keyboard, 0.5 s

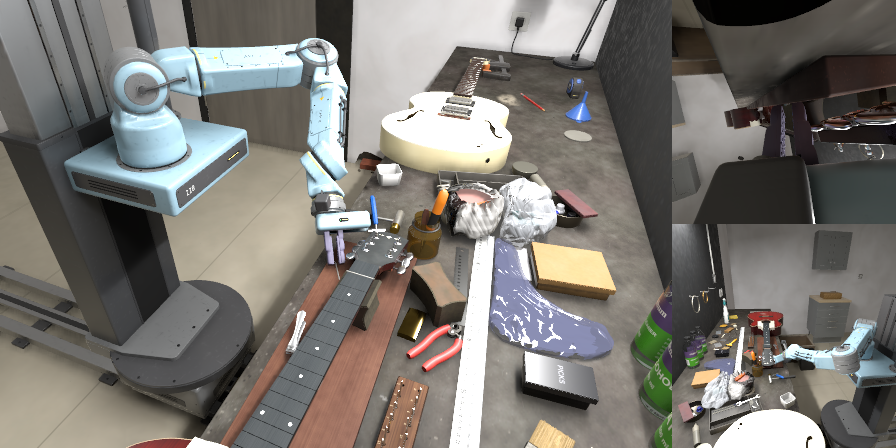R 6 552 647, 12 61 -78, 99 0 15, 9. Base. Camera 1358, 1 59 81, 100 -2 0

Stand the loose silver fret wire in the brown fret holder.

> x9
